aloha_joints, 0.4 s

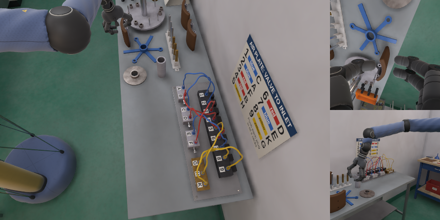R joints 69 84 -82 98 -60 -11 -16, 682 -729 209, 31 -5 -95, -42 89 -19, 38, tips 0 -31 159, 15 29 160, -15 29 160. Torso joints 901. Base. Camera -246 -1127 1041, 46 8 -88, 14 -99 -1
[1.199, 1.465, -1.434, 1.715, -1.040, -0.198, -0.272, 0.25, 0.000, -0.031, 0.159, 0.015, 0.029, 0.160, -0.015, 0.029, 0.160, 0.901, 0.000, 0.000, 0.000]

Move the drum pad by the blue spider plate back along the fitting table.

[1.298, 1.318, -1.493, 1.521, -1.090, -0.044, -0.119, 0.25, 0.000, -0.031, 0.159, 0.015, 0.029, 0.160, -0.015, 0.029, 0.160, 0.897, 0.000, 0.000, 0.000]
